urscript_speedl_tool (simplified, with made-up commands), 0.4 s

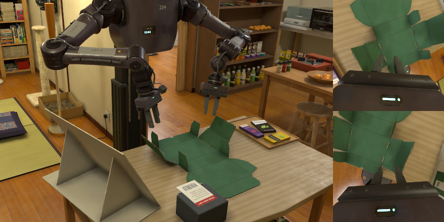R -29 582 1222, 25 97 -4, -52 10 -85, 34. L 206 580 1336, -14 93 -34, -98 -18 -10, 29. Base. Camera 1494, 1 40 92, 100 -3 0

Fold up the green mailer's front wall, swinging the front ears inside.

right: speedl(in_tool([-0.062, -0.057, 0.025, -0.03, -0.23, -1.06]), a=5)
right: rq_move(34)
left: speedl(in_tool([0.037, 0.096, 0.083, -0.24, -0.05, 1.11]), a=5)
left: rq_move(70)
set_base([0.000, 0.000, 0.000])
